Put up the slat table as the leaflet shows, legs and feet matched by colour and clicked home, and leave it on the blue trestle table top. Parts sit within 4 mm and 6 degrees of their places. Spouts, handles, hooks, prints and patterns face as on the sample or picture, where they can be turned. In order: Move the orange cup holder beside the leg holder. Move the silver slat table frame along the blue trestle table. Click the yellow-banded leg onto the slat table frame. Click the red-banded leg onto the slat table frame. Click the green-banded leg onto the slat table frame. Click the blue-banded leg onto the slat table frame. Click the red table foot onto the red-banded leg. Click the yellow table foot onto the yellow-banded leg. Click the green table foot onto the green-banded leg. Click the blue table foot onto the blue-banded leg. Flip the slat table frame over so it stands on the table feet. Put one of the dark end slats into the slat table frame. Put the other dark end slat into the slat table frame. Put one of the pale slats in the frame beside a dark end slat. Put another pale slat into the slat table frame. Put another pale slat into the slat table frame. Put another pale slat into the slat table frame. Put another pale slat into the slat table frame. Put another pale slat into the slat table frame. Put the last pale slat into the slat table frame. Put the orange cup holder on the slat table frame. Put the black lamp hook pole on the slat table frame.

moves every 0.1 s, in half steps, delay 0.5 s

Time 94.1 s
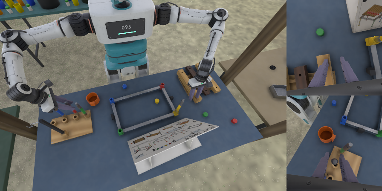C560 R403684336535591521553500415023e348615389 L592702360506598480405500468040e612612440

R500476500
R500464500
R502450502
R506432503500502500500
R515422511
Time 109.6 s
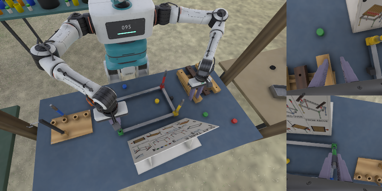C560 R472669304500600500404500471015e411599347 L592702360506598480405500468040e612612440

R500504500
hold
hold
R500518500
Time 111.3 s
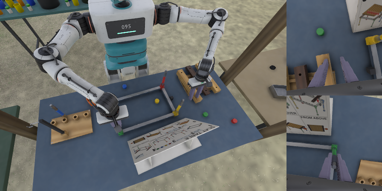C560 R472679304500600500404500471015e411604346 L592702360506598480405500468040e612612440

hold
hold
R500488500
R500476500
R500462500
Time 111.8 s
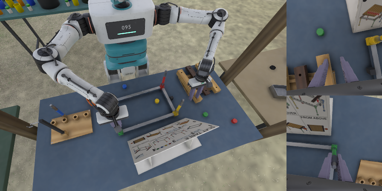C560 R472679304500600500404500471027e410604346 L592702360506598481405500468040e612612440

R500450500
R500438500
R496434500
R474446506e477470510
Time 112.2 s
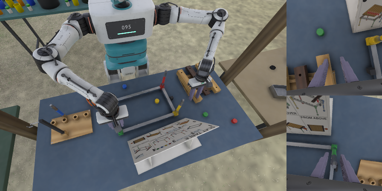C560 R472678304500600500404500471038e410603346 L592702360506598480405500468040e612612440

R447464515e447476515
R418482522e419488519
R400492527e402498527
R394500530e399504533
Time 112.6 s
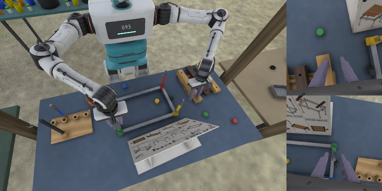C560 R472667304500600500404500471038e410599347 L592702360506598480405500468040e612612440

R394504530502500500500e405508539
R394504530
R394504530
R394504530
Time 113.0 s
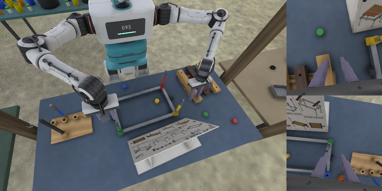C560 R461659307500600500404500471038e399594350 L593702360506598480405500468040e612612441

R394506530
R394506530
R394504528
R396506528
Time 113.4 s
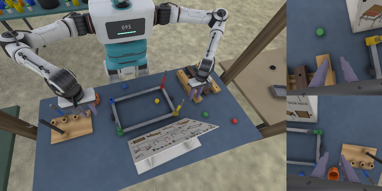C560 R438659314501600500404501471038e378596359 L592702360506598480405500468040e612612440

R396508528
R400508529
R408510527
R431516518
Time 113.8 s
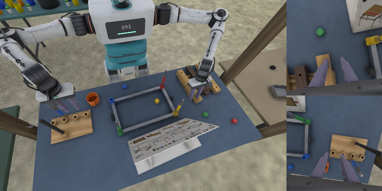C560 R414660320501600500404501471038e360601372 L592702360506598480405500468040e612612441

R457518512
R480510506
hold
hold
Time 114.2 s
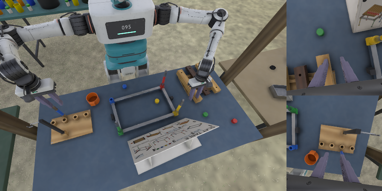C560 R392661327501600500404501471038e349608388 L592702360506598480405500468040e612612441

hold
R500518498
R500536498
R500552498
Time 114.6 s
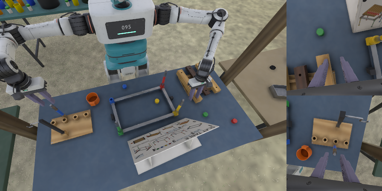C560 R381664330501600500404501471038e346611395 L592702360506598480405500468040e612612441

R500560500
R500562500
R500558500
R500544500
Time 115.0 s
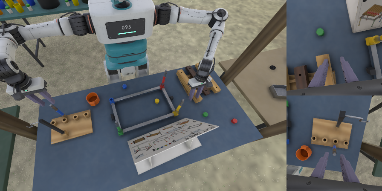C560 R381666330500600500404500471038e346611395 L592702360506598480405500468040e612612440

R500528500
R500514500
hold
hold
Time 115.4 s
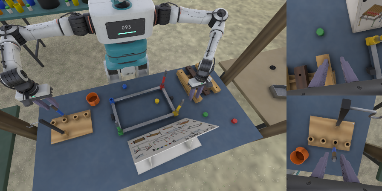C560 R381678330500600501404500471038e345613395 L592702360506598480405500468040e612612440

R500498500500500500462
hold
hold
hold
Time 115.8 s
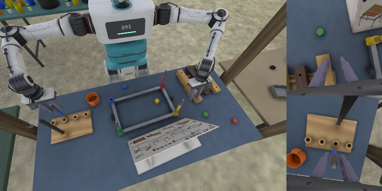C560 R381685330500600500404500471038e345614395 L592702360506598480405500468040e612612440

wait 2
R502498500
R502490500
R500476500
R500462500
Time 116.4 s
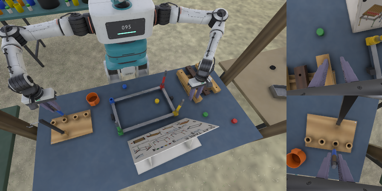C560 R381685330500600500404500471016e345614396 L592702360506598480405500468040e612612440

R504454502
R523458508
R546464516
R571474526
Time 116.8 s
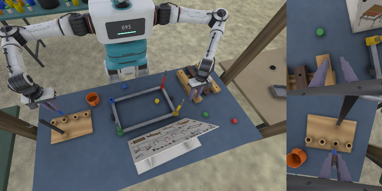C560 R381683330500600500404500471015e345613395 L592702360506598481405500468040e612612440

R588482534
R596488537
R598490537
R598492537e524480456
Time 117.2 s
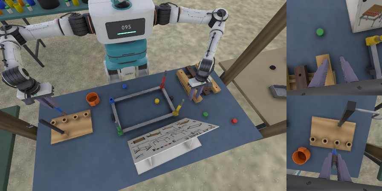C560 R384674331500600500404500471015e345613395 L592702360506598480405500468040e612612440

R598494537e531478449
R598494537e539474444
R598494537e549474439
R596492537
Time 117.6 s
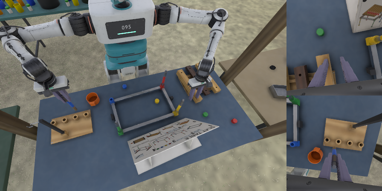C560 R403670338499600500404499471015e348611390 L592702360506598480405500468040e612612440

R596494537
R591498534
R583502532
R563506524
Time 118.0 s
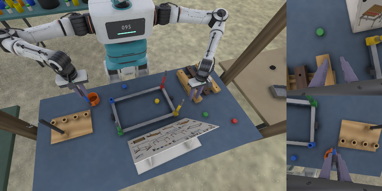C560 R425669346499600500404499471015e355606378 L592702360507598480405500468040e612612440

R541508514
R521506506
hold
hold
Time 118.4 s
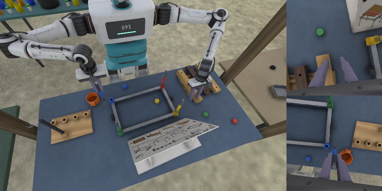C560 R445668354499600500404500471015e369601364 L592702360506598480405500468040e612612440

hold
R500510500
R500518502
R500522502
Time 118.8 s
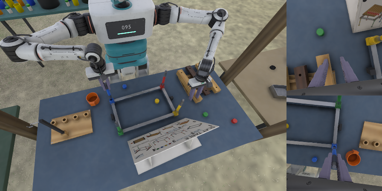C560 R453670357500600501404500471015e378600358 L592702360506598481405500468040e612612440

R500520500e502500500
R500512500e502498500
hold
hold
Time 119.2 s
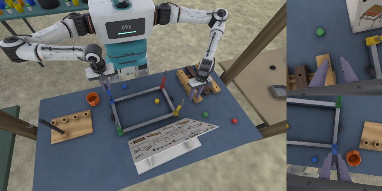C560 R453671357500600501404500471015e378600358 L592702360506598480405500468040e612612440

hold
R500518500
R500536500
R500534500
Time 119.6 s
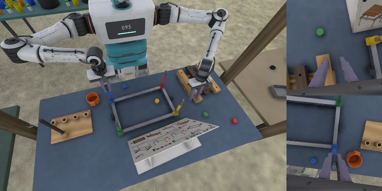C560 R453674357500600500404500471015e378601357 L592702360506598480405500468040e612612441

R500524500
R500526500
R500534500
R500536500
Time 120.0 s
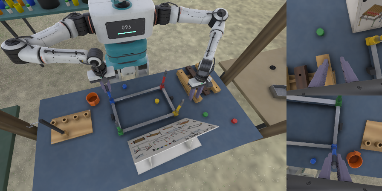C560 R453677357500600500404500471015e378602357 L592702360506598480405500468040e612612440

hold
hold
hold
R500516500
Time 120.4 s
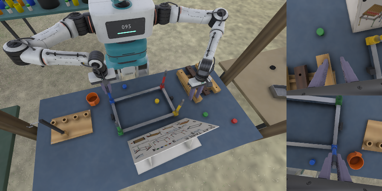C560 R453679357500600500404500471015e378604357 L592702360506598480405500468040e612612440

R500502500502500502523
R500500502
hold
hold
R500496500 L504500498498498500512
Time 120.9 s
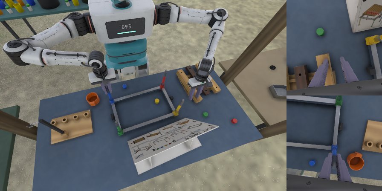C560 R453680357500600499404500471015e378604357 L592702360506598480405500468040e612612440

R500488498 L517492488496498498500
R500476498 L534482475492496497500
R500462500 L559484462487494495500
R500450500 L580490454486492495500
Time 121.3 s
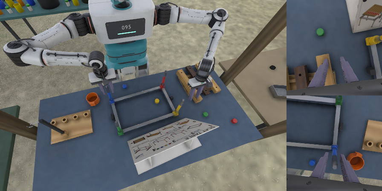C560 R453680357500600500404500471038e379604357 L593702360506598480405500468040e612612440

R500438500e497466508 L590496452483492494500
R496434498 L590500450483492494500
R479446490 L592502449483490492500
R458464476 L592504449483490492500
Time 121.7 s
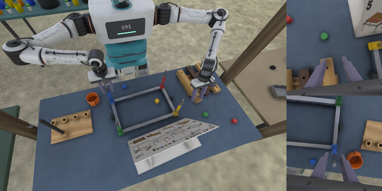C560 R453676357500600500404500471038e379603357 L598699356508597476406500466052e612612441

R432478460 L592504449483492492500
R413486452 L592504449483492490500e495504468
R409494450500500500500 L592504451483490490500
R415498454 L590504450483490490500
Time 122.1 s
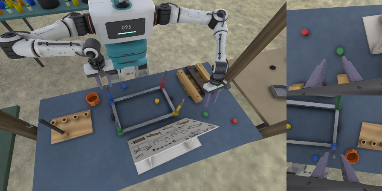C560 R452663357500600500404500471038e378597359 L617699345514593466408499460052e612613440

R434500464 L586510454485492491500
R458500476 L579512459485492491500
R479500488 L557514469489494493500
L534514479493496495500
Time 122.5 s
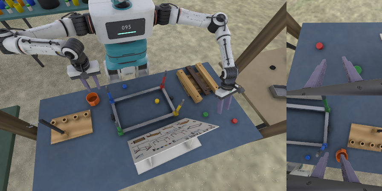C560 R437658348500600500404500471038e366599367 L638700334523587456411500454052e610615434

L517508488
L506504497498498498500
hold
hold
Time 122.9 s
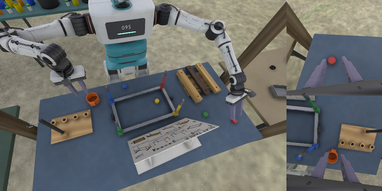C560 R424658341500600500404500471038e358603375 L655702325530580449414499448052e607620425

R500500500 L502512498
L504526496500502500500
L502538498
L500542500
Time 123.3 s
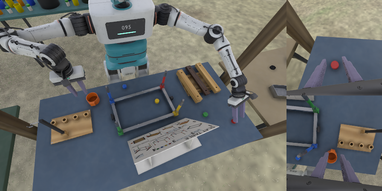C560 R424658341500600500404500471038e358603375 L659703323533579448415500447052e605623421

L502536500
L500524498
L500512500
hold
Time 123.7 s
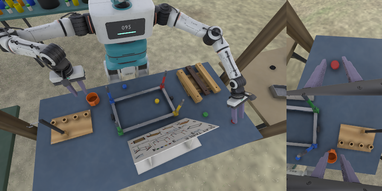C560 R424658341500600500404500471038e358603375 L659707323532579447415500448052e605625420

hold
L500500500500500500460
L500500500500500500460
L500500500500500500460
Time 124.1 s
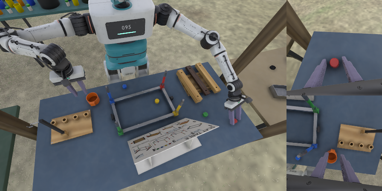C560 R424658341500600500404500471038e358603375 L659714323532579447415500448052e602630418

L500500500500500500460
L500500500500500500490
L500500500500500500490
L500498500500500500490
L500488500
L498476500500502500500
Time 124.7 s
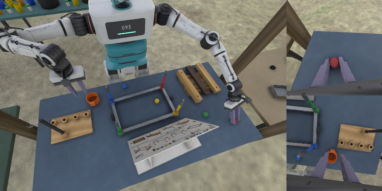C560 R424658341500600500404500471038e358603375 L659714323532579447415500448029e602630417

L482466504500510500500
L463460507500522500500e524462544
L441456511500530500500
L425458515500534502500
L417462516500538502500
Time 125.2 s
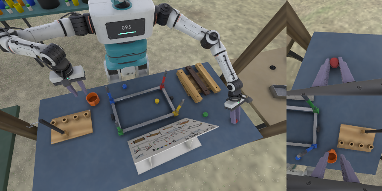C560 R424658341500600500404500471038e358603375 L659712322532578447415500448029e603630418

L415462516500538500500
L415464518500538500500
L413466518500538502500
L413468518500538502500
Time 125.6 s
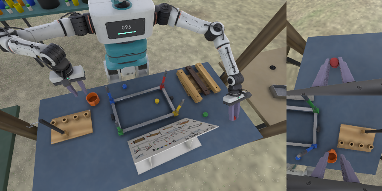C560 R424658341500600500404500471038e358603375 L649703324523578442407500463029e608622426

L413468520500538500500
L416466522500538500500
L418466526500536502500e504486526
L418466528500536502500
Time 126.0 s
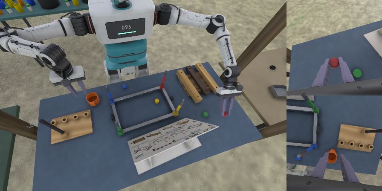C560 R424658341500600500404500471038e358603375 L631695328507578438400501490029e611619439

L419466532500538500500
L421468535502538500500
L421468539502538502500
L423466541500536502500
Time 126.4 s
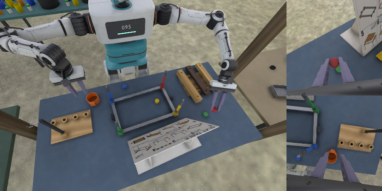C560 R424658341500600500404500471038e358603375 L613688333489578439402501518029e612617446

L426466545500536502500
L428466549500538500500
L430466551500538500500
L433468552502536502500
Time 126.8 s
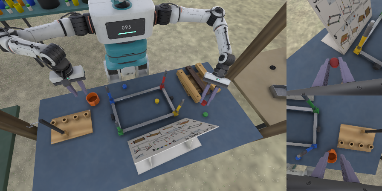C560 R424658341500600500404500471038e358603375 L595681341473579444411501545029e613615452

L433468554502536502500
L435468558500538500500
L437466560500538500500
L439468562500536502500
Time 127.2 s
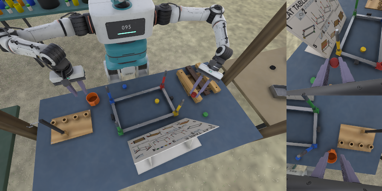C560 R424658341500600500404500471038e358603375 L579673351459579454427501568029e612614456

L439468562500536502500
L439468562502538500500
L441470562502538500500
L443474559500534502500
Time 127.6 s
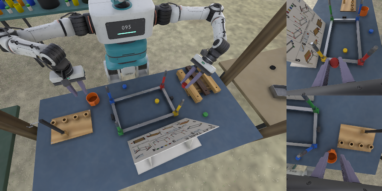C560 R424658341500600500404500471038e358603375 L564666363448579467448501585029e612614459

L449478555500532502500
L462488542500524500500
L473498529502516500500
L485500513502510502500
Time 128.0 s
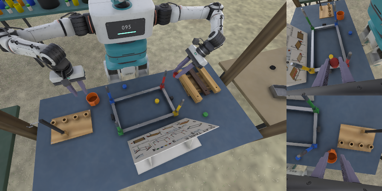C560 R424658341500600500404500471038e358603375 L551659377441579483474501596029e612613461

hold
L502500500
hold
L500500500
